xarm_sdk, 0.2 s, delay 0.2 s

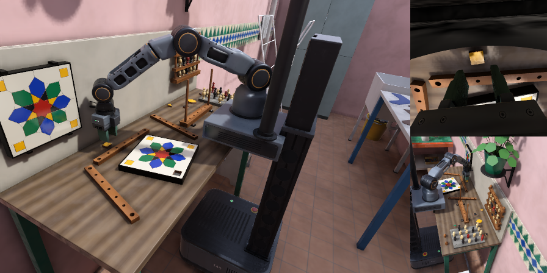R 503 377 61, 3 -2 -100, 13 -99 3, 40. Base. Camera -153 968 561, 33 -80 -50, -90 -43 10
arm.set_servo_cartesian([503.0, 376.7, 60.8, 178.4, -1.7, 7.3])
arm.set_gripper_position(362)
base.move(0.0, 0.0, 0.0)

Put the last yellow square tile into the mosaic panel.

arm.set_servo_cartesian([514.4, 375.8, 63.0, 180.5, -0.3, 5.0])
